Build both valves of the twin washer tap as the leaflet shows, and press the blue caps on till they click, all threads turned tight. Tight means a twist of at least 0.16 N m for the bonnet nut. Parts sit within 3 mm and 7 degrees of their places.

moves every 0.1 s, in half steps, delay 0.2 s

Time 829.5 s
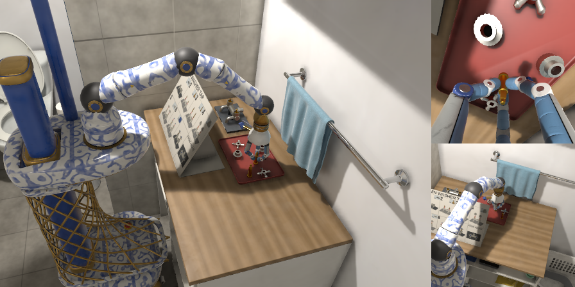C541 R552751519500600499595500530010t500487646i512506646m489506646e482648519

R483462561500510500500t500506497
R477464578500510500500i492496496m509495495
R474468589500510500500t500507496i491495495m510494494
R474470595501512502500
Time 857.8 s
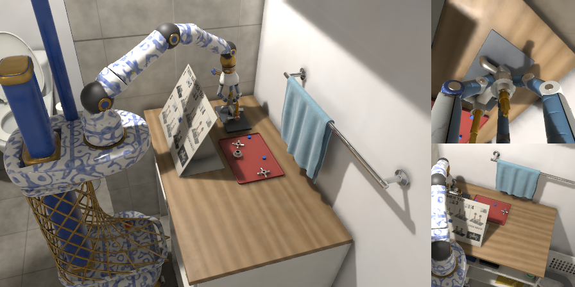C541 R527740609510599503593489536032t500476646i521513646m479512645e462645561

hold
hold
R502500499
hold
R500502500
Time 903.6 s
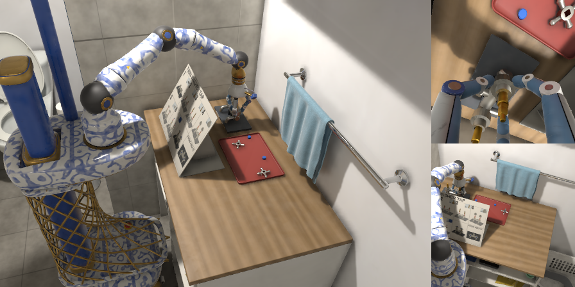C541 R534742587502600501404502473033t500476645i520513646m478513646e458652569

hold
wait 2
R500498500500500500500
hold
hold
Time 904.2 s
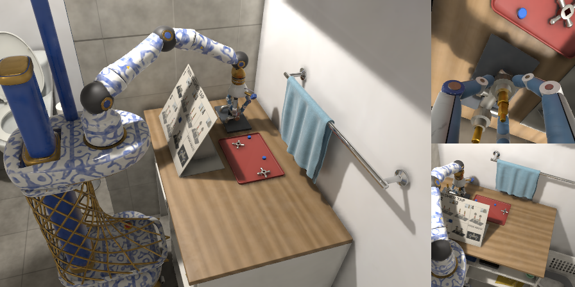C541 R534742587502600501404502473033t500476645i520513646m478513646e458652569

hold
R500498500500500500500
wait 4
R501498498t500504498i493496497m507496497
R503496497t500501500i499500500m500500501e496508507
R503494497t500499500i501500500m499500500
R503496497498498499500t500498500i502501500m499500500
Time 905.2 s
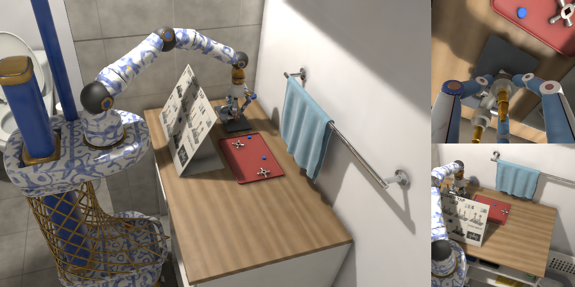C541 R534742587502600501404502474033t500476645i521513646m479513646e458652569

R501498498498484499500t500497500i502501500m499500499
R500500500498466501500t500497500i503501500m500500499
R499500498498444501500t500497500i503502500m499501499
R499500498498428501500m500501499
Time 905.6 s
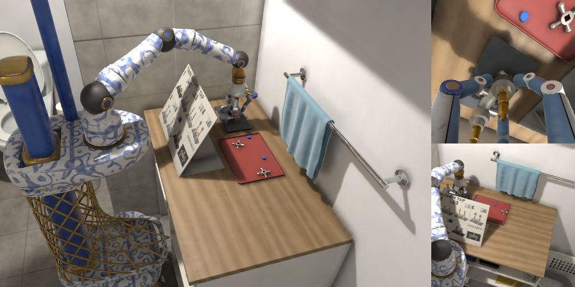C541 R534742586502600500406502466039t500473646i523514646m475514647e458653570

R499500498498422501500m500501499
R500500500498420501500i501500500m499501500
R500500500498420501500t500499500i501500500e506494492
R500498500498420501500i501500500
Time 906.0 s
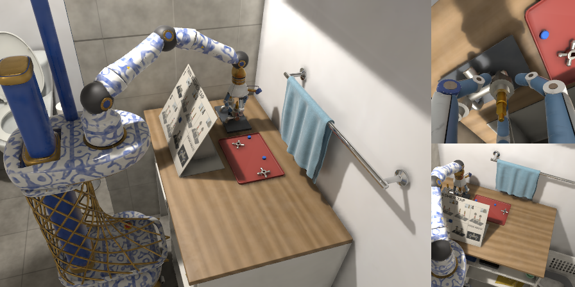C541 R534742586502600500436501423043t500471646i525516646m474515646e459651568

R500498500499420502500t500498501i502501501
R499500498499420502500
R499500498500420500500
R500500500500420500500t500499500m499500500
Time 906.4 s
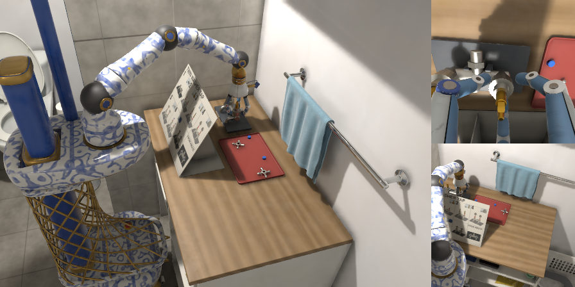C541 R534742586502600500491500400046t500469646i527516646m473516646e461649565

R500498500498420501500
R500500500498420501500
R500500500498422501500
R500498500498422501500
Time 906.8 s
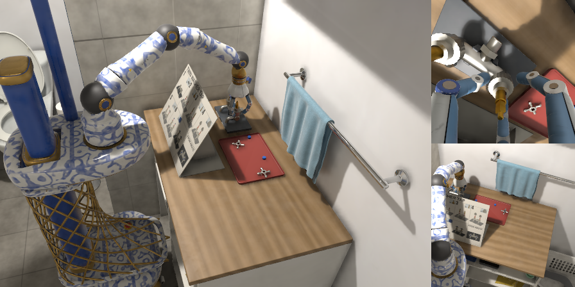C541 R534742586502600500549499413047t500468646i527516647m473516646e462647562

R500498500501420502500
R500500500501420502500
R499500498498420501500
R500500500498420501500
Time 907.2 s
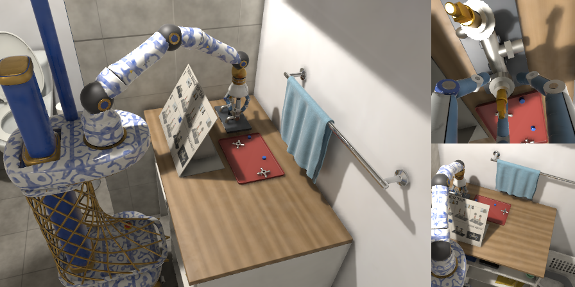C541 R534742586502600501586499449047t500468646i527516647m473516646e465646558

R500500500498420501500
R500500500501420502500
R499500498501422502500e507500489
R499498498500420500500
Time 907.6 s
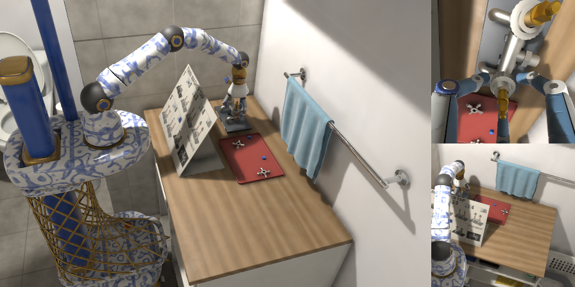C541 R534742586502600501599498514047t500468646i527516647m473516646e467645555

R498500501498420501500
R500498500498420501500
R500500500500420500500
R500500500500420500500
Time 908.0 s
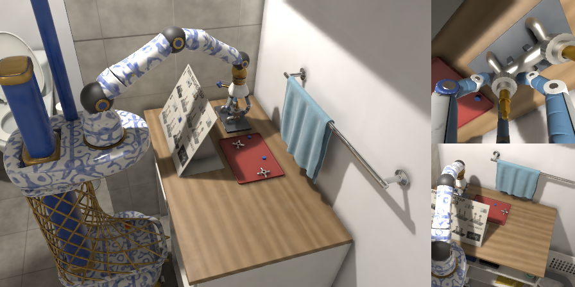C541 R534742586501600501574499568047t500468646i527516647m473516646e468645552

R500500500498420501500
R500500500499420502500
R500500500501422502500
R500498500500420500500
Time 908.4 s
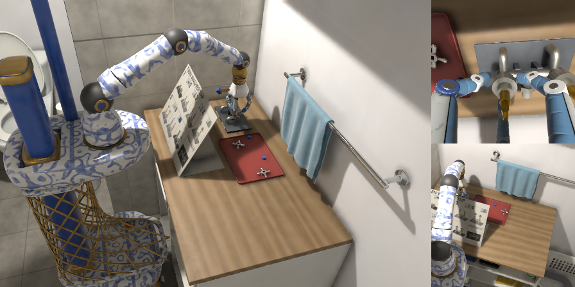C541 R534742586501600500522500597047t500468646i527516647m473516646e471645549

R500498500500420500500
R498500501500420500500
R500500500500420500500
R500500500500420500500
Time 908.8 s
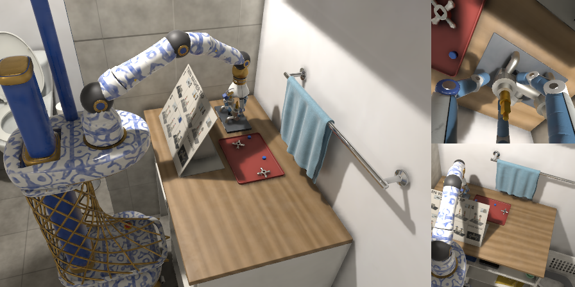C541 R534741586500600500464500593047t500468646i527516647m473516646e473646545

R500500500501420502500
R498500501501420502500
R500500500500422500500
R499500498500422500500
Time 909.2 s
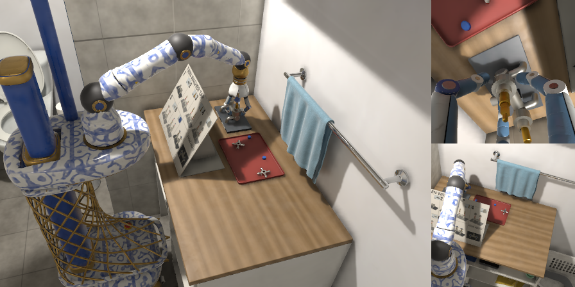C541 R534741586500600500417500556047t500468646i527516647m473516646e475647542

R500498500500420500500
R498500501500420500500
R498500501500420500500
R500500500500422500500
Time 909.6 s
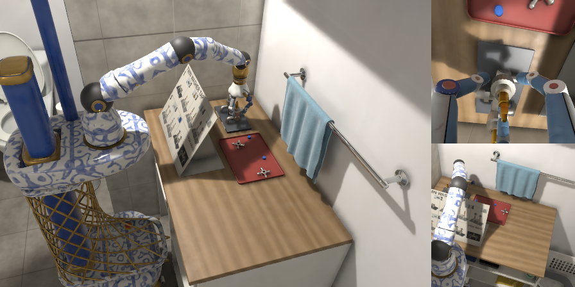C541 R535741586500600499400500500047t500468646i527516647m472516646e477648539

R502498499502438499500
R500498500502456501500
R499500498500476500500
R500500500500492500500
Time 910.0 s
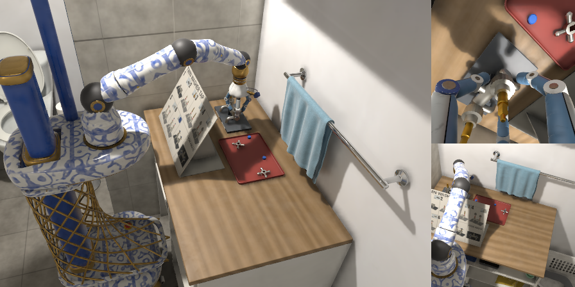C541 R535741586500600500413500451047t500468646i527516647m473516646e478649536

hold
hold
Rt500502500i497498499m502499500
Rt500504500i495497499m504498500
Rt500504500
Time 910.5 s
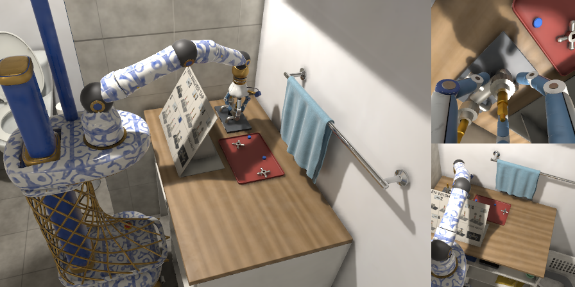C541 R534741586500600500417500445047t500468646i527516647m473516646e479649536

Rt500504500i496498500m504498500
Rt500504500i497498500m504498500
Rt500501500i499499500m502499500
Rt500504498i494496497m506496497
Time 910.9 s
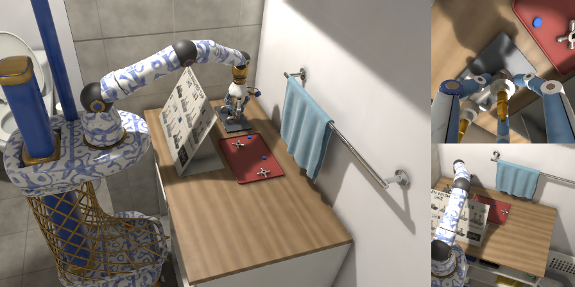C541 R534741586500600500416500445038t500473646i522513646m476514646e479649536

Rt500507497i491494496m510494496
R499500498500506500500i491495496m510494496
R499500498500544500500t500508498
R502498499498586501500
R502498499498608501500i491496497m510494496
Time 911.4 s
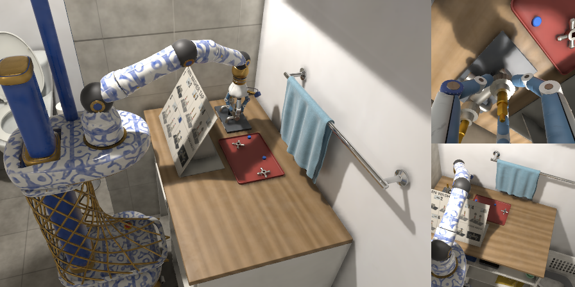C541 R534741586500600500414500450034t500474646i520511645m478513646e479649536

R500500500499612498500t500509497i490495496m512492495
R501500498499610498500t500509496i488493495m513490494
R501498498498610501500t500510496i487492494m514490493
R501498498498610501500t500509496
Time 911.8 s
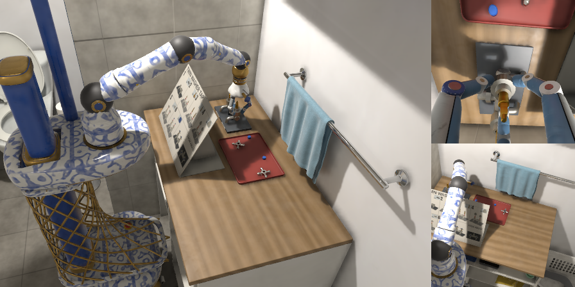C541 R534741586500600500403500526033t500475646i520512646m478514646e477648539

R501498498499610498500m514490493
R501498498499610498500
R503498497498610501500
R503498497498612501500
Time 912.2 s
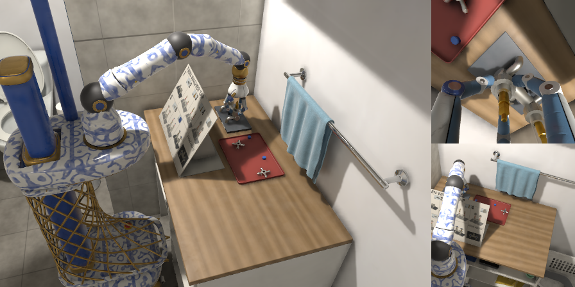C541 R534742586500600500453500588033t500476645i520512646m478514646e474646543

R503498497499610498500
R503498495499610498500i485493494m512489494
R503498495500610500500
R503498495500610500500
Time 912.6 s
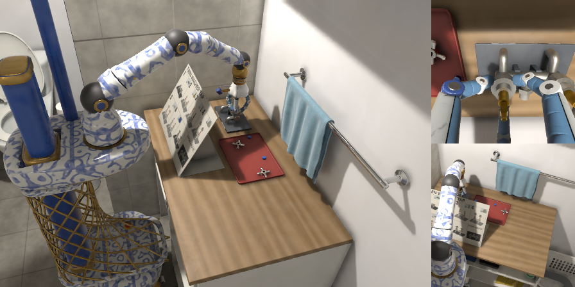C541 R534742586500600500523500597033t500476645i522512646m480514646e472646548

R505498494498610499500
R503498495498612499500i483494493e484504530
R503498495499612498500
R503498495499610498500m510491495
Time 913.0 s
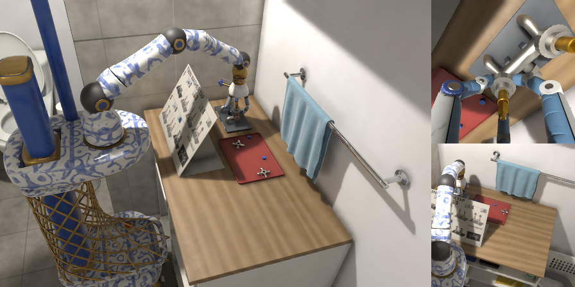C541 R534742586500600501587500550033t500475646i522512646m480513645e469646552

R503498495499610498500
R503498495499610498500
R502496493500610500500
R503496495500610500500t500512496i486495494m512494495
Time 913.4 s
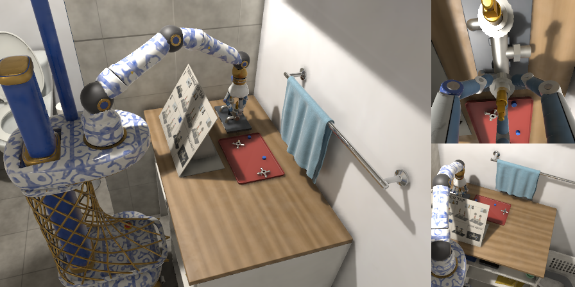C541 R534742587501600501592500460033t500474646i521511646m479511646e466646557

R501498496498610499500
R501496496498610499500
R501496496499610498500
R503496495499610498500
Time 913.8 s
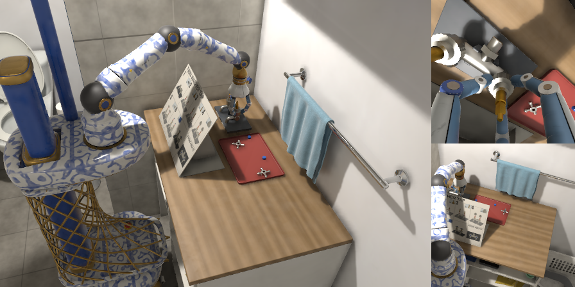C541 R534742586500600500533500406033t500473646i519511646m478510646e464648561

R503496497499610498500
R503496497499610498500i489494494m515494493
R503496497499610498500
R503496497499610498500
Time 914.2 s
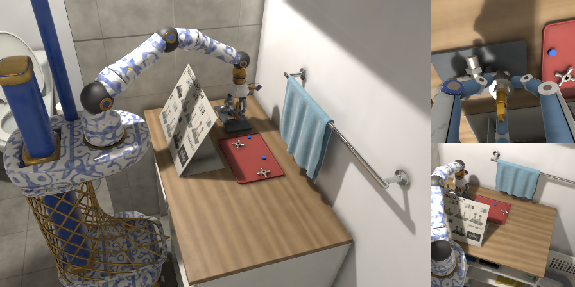C541 R534742586500600500453500412033t500475646i518513646m476511647e461651565

R503496497499604498500i490492495
R503496497499566498500
Re496506507
hold
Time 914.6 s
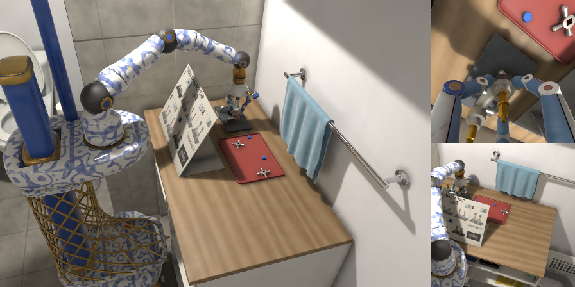C541 R534742586500600500407500463033t500476646i519513646m477513647e460653569

R503496495500500500500t500508497i489491494
hold
R500500500t500507497i490491494m514492494
hold
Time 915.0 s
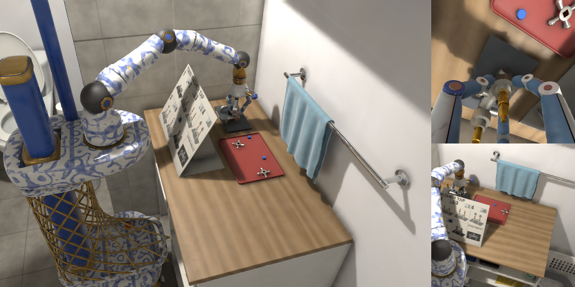C541 R534742586500600500404500473033t500476646i519513646m477514647e459654570

Rm514491493
R501498498
R500500500500500500500
Rm514492494
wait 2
